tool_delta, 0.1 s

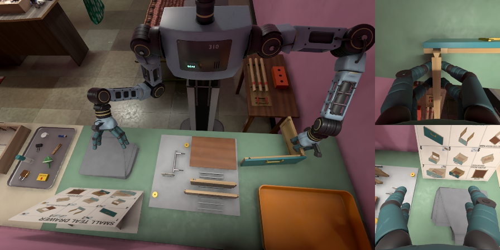R -389 686 281, 0 77 -64, -100 0 -1, 112, tips 19 -66 131, 19 66 131, -19 66 131, -19 -66 131. L 512 832 306, 2 100 1, -100 2 -2, 7, tips 19 11 130, 19 -13 131, -19 -12 131, -19 11 130. Base. Camera 947, -5 88 47, 100 6 0

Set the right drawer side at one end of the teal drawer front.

R500500500500500500500t500500500i500500500m500500500r500500500 L500500520500500500493t500476487i500538473m500537473r500465475 B500500500
